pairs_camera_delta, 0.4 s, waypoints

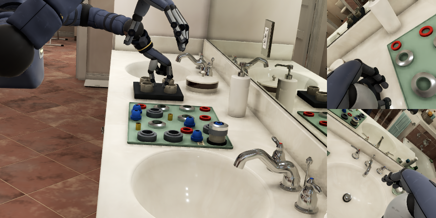R -19 -147 1026, -8 95 29, 100 8 2, 96, tips 15 -12 123, 21 106 124, 4 106 125, -13 107 122, -28 104 102. L -16 -92 1720, -8 95 29, -97 -1 -23, 16, tips 16 -31 124, 23 -62 125, 7 -62 125, -10 -41 64, -22 -40 58. Base. Camera 497, 8 -95 -29

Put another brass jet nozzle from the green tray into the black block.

R: position x=+0 y=+0 z=+0 | L: position x=-28 y=+48 z=-135 rotation rx=-0.8 ry=+7.5 rz=+2.5 grip=+1 thumb thumb_x=+0 thumb_y=+0 thumb_z=+1 index index_x=+0 index_y=+0 index_z=+0 middle middle_x=+0 middle_y=-1 middle_z=+1 ring ring_x=+0 ring_y=+1 ring_z=+1 little little_x=+1 little_y=+1 little_z=+2 | base forward=+0 left=+0 turn_left=+0.0
